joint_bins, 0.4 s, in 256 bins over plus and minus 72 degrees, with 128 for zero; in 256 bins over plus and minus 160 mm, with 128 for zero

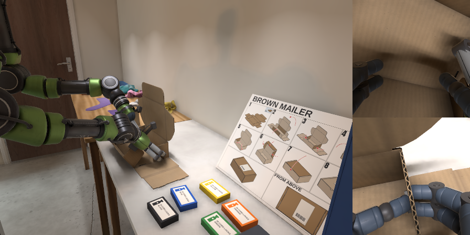R joints -19 -12 85 42 -26 70, 504 -97 802, 68 -15 -71, -16 -99 6, 0, tips 0 -7 127, 12 5 130, -12 7 130. L joints -17 -8 95 46 -63 107, 430 21 841, 9 -16 -98, 23 -96 17, 71, tips 0 45 145, 12 -43 147, -12 -44 146. Torso joints 737. Base. Camera 139 -773 1222, 51 80 -32, 84 -54 -1

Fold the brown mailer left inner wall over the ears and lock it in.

128 128 128 128 128 128 0 128 128 128 128 128 128 128 128 128 126 124 139 108 125 154 152 128 127 128 128 128 128 128 128 128 128 128 128 128
